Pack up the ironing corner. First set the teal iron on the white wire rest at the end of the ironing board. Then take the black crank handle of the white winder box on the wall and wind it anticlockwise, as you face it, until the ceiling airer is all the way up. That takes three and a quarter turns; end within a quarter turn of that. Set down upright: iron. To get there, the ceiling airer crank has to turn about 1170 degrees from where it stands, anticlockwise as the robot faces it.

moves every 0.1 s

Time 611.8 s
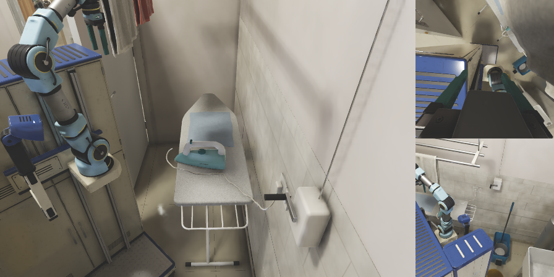C536 R390593525500600501573500432080e364577452

hold
R509501500500501500500
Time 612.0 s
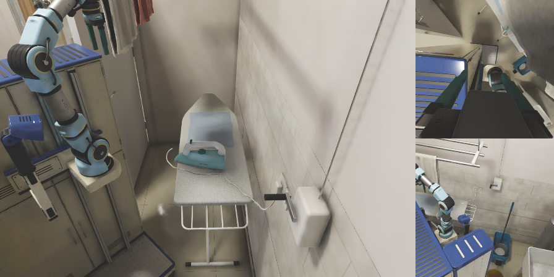C536 R390593525500600501573500432080e364577452

R524504500500502500500e495499509
R539509500500504500500e493499516
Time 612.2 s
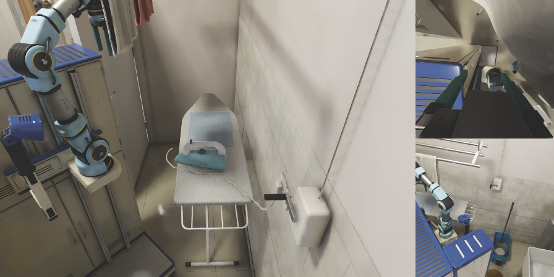C536 R397595525500600501572500430080e363577454

R547512500500506500500
R551515500500507500500
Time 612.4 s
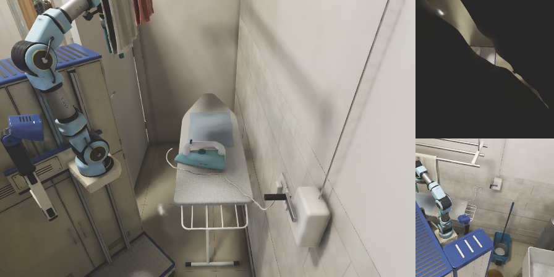C536 R407598525500600501568501427080e363577458

R551517500500508500500
R550520500500509500500
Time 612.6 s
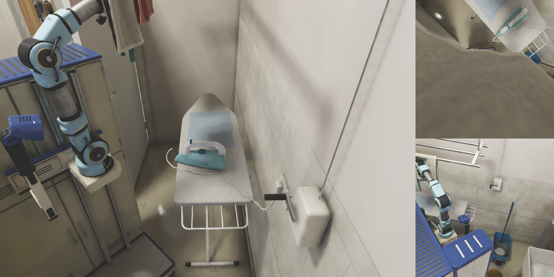C536 R419602525499600501563501423080e366576461

R549523500500509499500
R547526500500510499500
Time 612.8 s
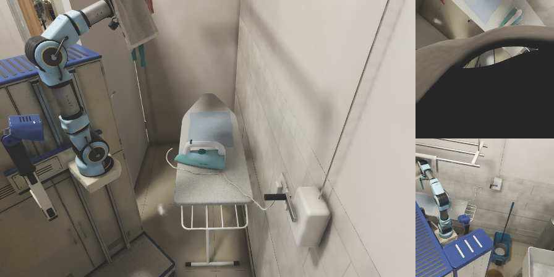C536 R429607525500600501558501418080e369575464

R546528500500511499500
R544531500500511499500
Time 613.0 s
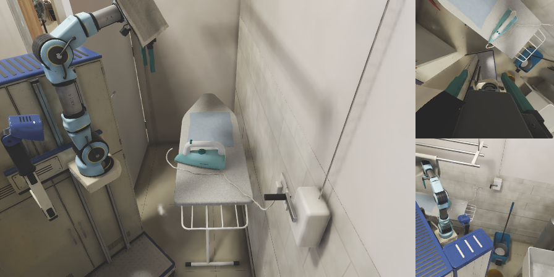C536 R439614526500600500551500414080e373575468

R542533500500511500500
R539535500500511500500
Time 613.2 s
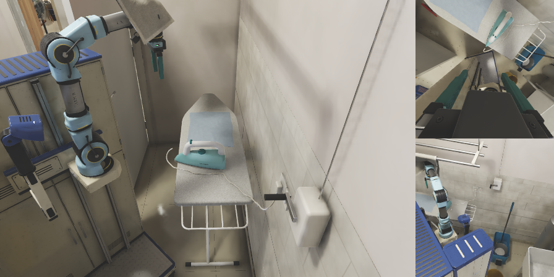C536 R448621526499600500543501410080e377575471

R537538500500511499500
R534540500500511499500
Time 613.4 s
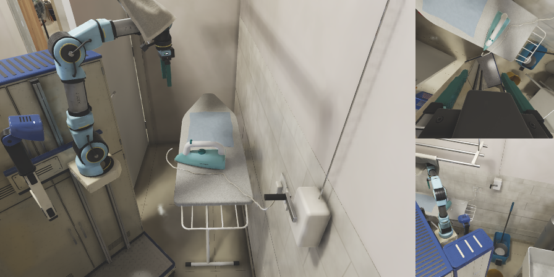C536 R456630526500600500535500406080e382575474

R532542500500511500500
R529544500500512500500
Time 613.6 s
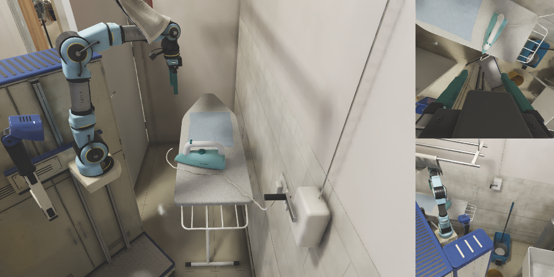C536 R463639526499600500527500404080e386576477

R526546499500511499500
R523547500500511499500
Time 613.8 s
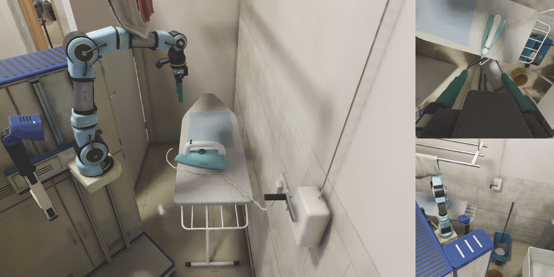C536 R469650526500600500519500402080e391577480

R521548500500510499500
R518549500500510499500
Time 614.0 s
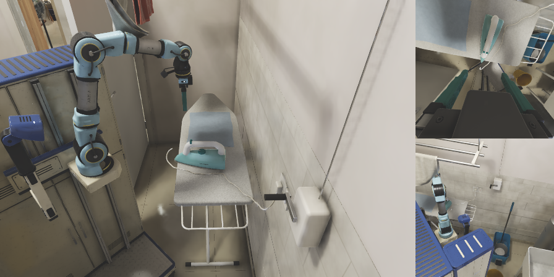C536 R473661526500600500512500401080e395578482

R516550499500510500500
R513551499500509500500
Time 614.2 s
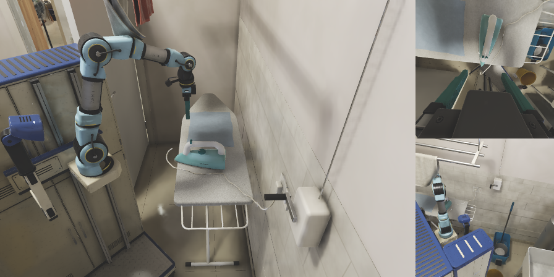C536 R476669526500600500506500400080e400579485

R510552500500508499500
R506549500501507499500
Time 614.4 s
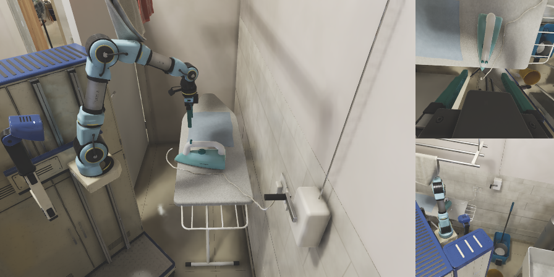C536 R479683526500600500498500400080e405581488

R504545500501506500500
R502537499500504500500
